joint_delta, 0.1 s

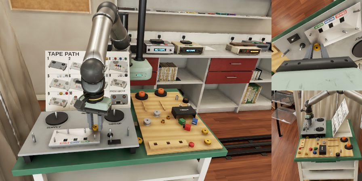R joints 17 56 7 65 -7 60 12, 686 -152 79, 0 0 -100, -36 -93 0, 25. Torso joints 577. Base. Camera 1233 -111 509, -88 17 -45, 16 99 5

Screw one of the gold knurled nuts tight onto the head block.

R484499470503529496616490
